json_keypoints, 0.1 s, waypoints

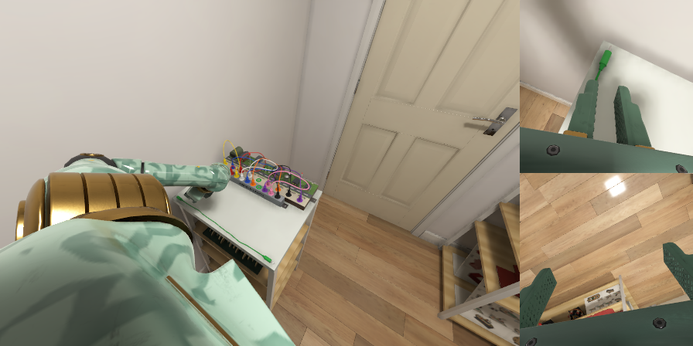R 293 -398 421, 0 0 -100, 0 100 0, 110. L 204 613 78, -29 66 -69, 89 46 6, 19. Base. Head 50 42. Camera 94 64 621, 48 57 -67, 77 -64 0
{"right": {"points": [293.7, -398.4, 540.5, 293.4, -463.3, 420.4, 293.5, -333.3, 420.6]}, "left": {"points": [239.4, 534.3, 161.1, 221.1, 622.2, 79.1, 187.0, 604.5, 76.9]}, "base": [0.0, 0.0, 0.000], "head": [0.875, 0.732]}

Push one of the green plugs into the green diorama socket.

{"right": {"points": [293.8, -398.5, 540.0, 293.7, -463.5, 420.0, 293.8, -333.5, 420.0]}, "left": {"points": [212.8, 535.3, 103.3, 201.2, 641.6, 45.6, 164.3, 630.4, 45.3]}, "base": [-0.2, 0.1, 0.000], "head": [0.867, 0.733]}
